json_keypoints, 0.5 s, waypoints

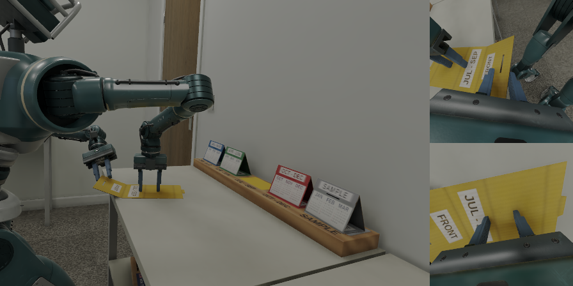R 377 -157 13, 1 1 -100, 76 -65 0, 50. L 286 -18 40, -29 -73 -62, -67 62 -41, 30. Base. Camera -307 -921 340, 80 58 -15, 59 -80 7
{"right": {"points": [375.5, -158.4, 133.4, 350.6, -134.7, 13.3, 403.3, -180.1, 13.6]}, "left": {"points": [320.8, 68.6, 114.7, 268.8, -3.0, 29.8, 302.4, -34.0, 50.1]}, "base": [0.0, 0.0, 0.000]}

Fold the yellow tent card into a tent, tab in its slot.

{"right": {"points": [373.6, -159.5, 127.7, 347.8, -134.9, 7.8, 401.0, -180.7, 7.5]}, "left": {"points": [389.6, 28.6, 125.4, 318.0, -43.6, 57.0, 352.9, -75.5, 72.2]}, "base": [0.5, 0.5, 0.000]}
